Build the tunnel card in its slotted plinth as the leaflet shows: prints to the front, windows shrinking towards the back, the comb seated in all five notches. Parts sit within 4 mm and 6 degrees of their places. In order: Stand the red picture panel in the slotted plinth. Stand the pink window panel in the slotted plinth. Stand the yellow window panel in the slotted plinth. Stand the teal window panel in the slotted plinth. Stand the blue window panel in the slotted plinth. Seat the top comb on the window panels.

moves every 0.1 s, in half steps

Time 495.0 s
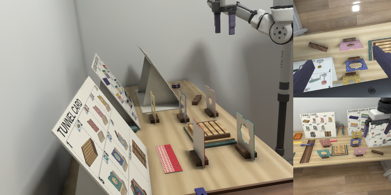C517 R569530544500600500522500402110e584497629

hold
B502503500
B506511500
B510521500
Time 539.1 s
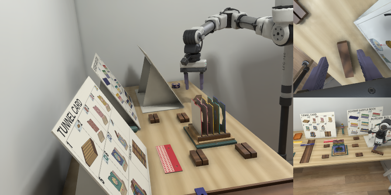C517 R540593569501600500406500534055e598520637

R499518502500502500500
hold
hold
hold
R499518495500500500484
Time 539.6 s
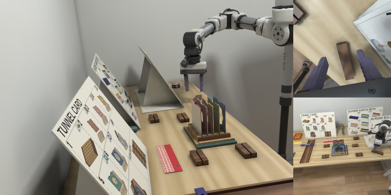C517 R540594569500600500406500534055e598521637

R496540491
R496556491e482534494
R498560492e484540495
R499550495
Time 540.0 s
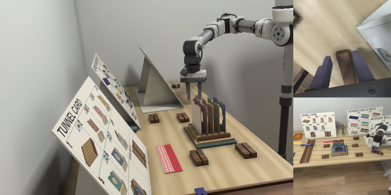C517 R540605567501600500406501534039e595528636

R498532499
R500516500
hold
hold
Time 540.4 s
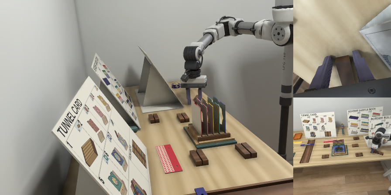C517 R540610567500600500406500534039e594530636

hold
R500500500500502500461
hold
hold
hold
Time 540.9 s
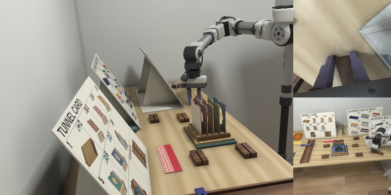C517 R540610567500600500406500535025e594530636

hold
hold
R500486500
R500462500500504500500
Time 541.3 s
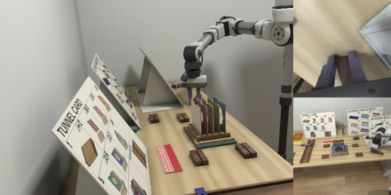C517 R540609567500600500406500535024e594530636

R498436487500514500500
R494416466500524500500
R492416442500530500500
R489428420500534500500
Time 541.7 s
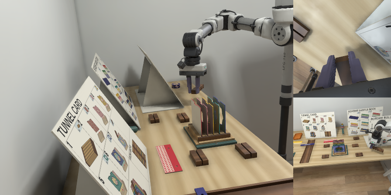C517 R539592560500600500413500550024e591521633

R483446405501536498500
R481458397501534498500
R483466393500534500500
R484468392499534502500
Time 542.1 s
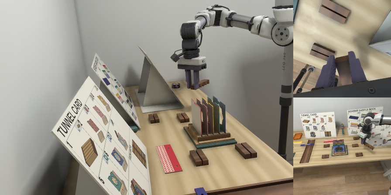C517 R535582538500600501429500571024e576514618

R482468391499534502500
R482468391500534500500
R482470391498534499500
R482472391498534499500
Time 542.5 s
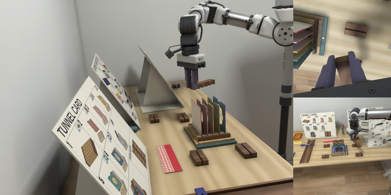C517 R531576514501600500449500586024e563509598

R482476391500534500500
R483480389499536502500
R485490394499534502500
R484504408499528502500
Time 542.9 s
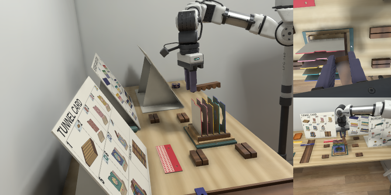C517 R527572491501600500474500596024e556507576

R487516430500522500500
R491526463500516500500
R496524486499508502500
hold
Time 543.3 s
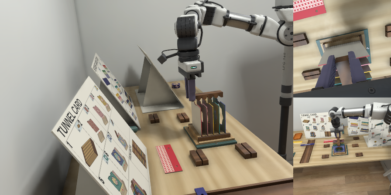C517 R525576481500600500486500599024e553509567

hold
hold
R500504500
R503508499
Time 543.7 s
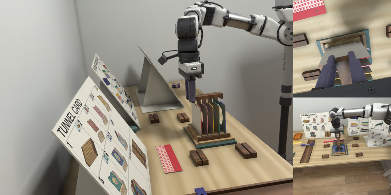C517 R525577481500600500486500599024e553510567

R504510498
R501510498
R500512500
R500512500
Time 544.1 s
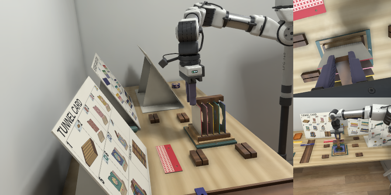C517 R526579480500600500486500599024e553511566

R500510500
R502510501
R502512501
R502512501
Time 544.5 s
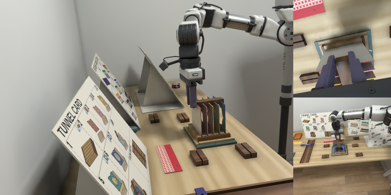C517 R526582481500600500486500599024e553512567

R500512500
hold
R500504500
hold
hold
R500500500
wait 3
R500500500500500500526
hold
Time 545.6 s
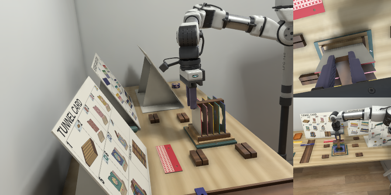C517 R526582481500600500486500599024e553512567

hold
hold
hold
hold
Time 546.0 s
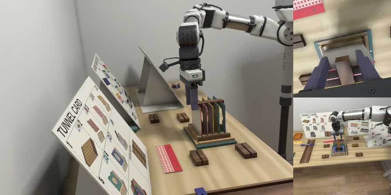C517 R526582481500600500486500599050e553512567

R500496500
R500480500
R498460499
R492434498502500501500
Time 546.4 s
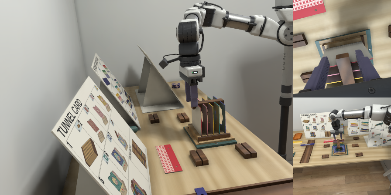C517 R526578480500600500486500599050e553510567

R483416497
R477418496
R477434496
R480456498
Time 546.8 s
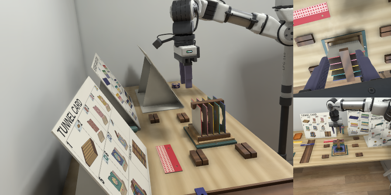C517 R522563480500600501486499599050e555504564

R487472499
R494486499
hold
hold
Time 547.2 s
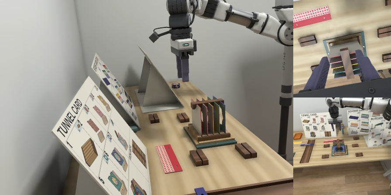C517 R520558480500600501486499599050e556502563

hold
hold
hold
hold
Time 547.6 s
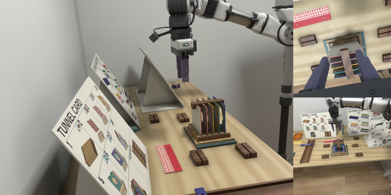C517 R520558480500600501486499599050e556502563

hold
hold
hold
hold
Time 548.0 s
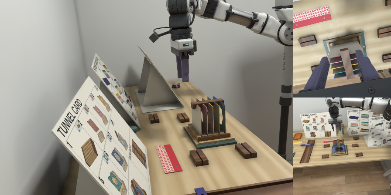C517 R520558480500600501486499599050e556502563

done
